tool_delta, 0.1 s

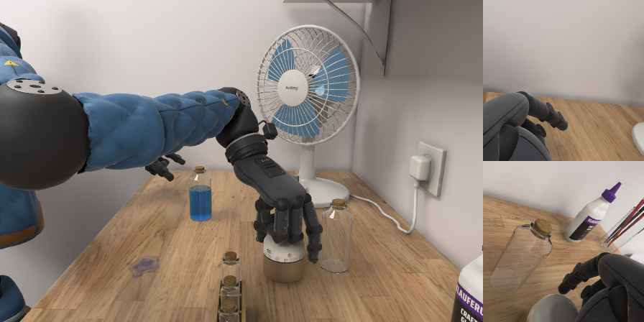R 64 249 482, 2 100 -2, 64 -3 -77, 52, tips 17 0 124, 28 93 125, 6 43 74, -13 40 66. L -165 230 827, 82 57 -2, -3 1 -100, 59, tips 16 5 123, 28 -97 125, 6 -43 75, -13 -40 67. Camera 1210, 0 24 97, 100 0 0

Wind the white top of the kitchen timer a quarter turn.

R500500499500500500501t500500500i500500500m500500500r500500501 L500500500500500500501t500500500i500500500m500500500r500500500
